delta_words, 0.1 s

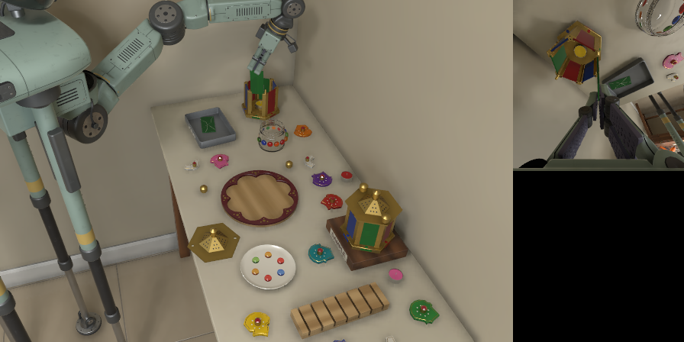R 11 799 1425, -41 91 9, -27 -2 -96, 2. Base. Camera 1775, 1 66 75, 100 -2 0

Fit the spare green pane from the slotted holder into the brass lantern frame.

R right 0 tipaway 0 close 2 B500500500
